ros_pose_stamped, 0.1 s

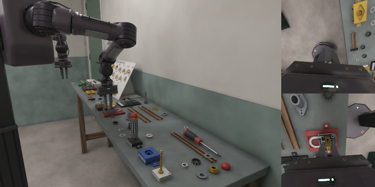R 406 -116 52, -1 -5 -100, -94 34 0, 18. L 381 362 171, 0 0 -100, 77 -64 0, 18. Base. Camera -245 -999 411, 70 67 -26, 69 -72 -1
right_pose: {position: {x: 0.4061, y: -0.1158, z: 0.0520}, orientation: {x: 0.575, y: -0.818, z: 0.016, w: 0.020}}
right_gripper: {position: 0.0176}
left_pose: {position: {x: 0.3807, y: 0.3622, z: 0.1710}, orientation: {x: 0.906, y: 0.423, z: 0.001, w: 0.001}}
left_gripper: {position: 0.0183}
base: {forward: 0.0000, left: 0.0000, turn_left: 0.000}

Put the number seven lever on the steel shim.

right_pose: {position: {x: 0.4071, y: -0.1159, z: 0.0494}, orientation: {x: 0.575, y: -0.818, z: 0.016, w: 0.020}}
right_gripper: {position: 0.0126}
left_pose: {position: {x: 0.3808, y: 0.3621, z: 0.1709}, orientation: {x: 0.906, y: 0.423, z: 0.002, w: 0.001}}
